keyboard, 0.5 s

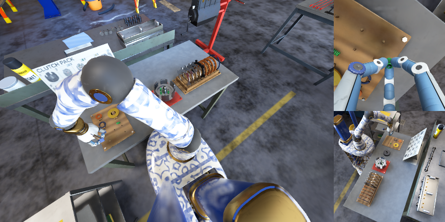R -378 626 158, -1 100 -1, -82 -1 -57, 6, tips 0 -12 146, 10 5 147, -9 5 147. Base. Camera 689, 0 88 47, 100 0 0

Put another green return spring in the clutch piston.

> d49 r60 w44 i1 l1 x6
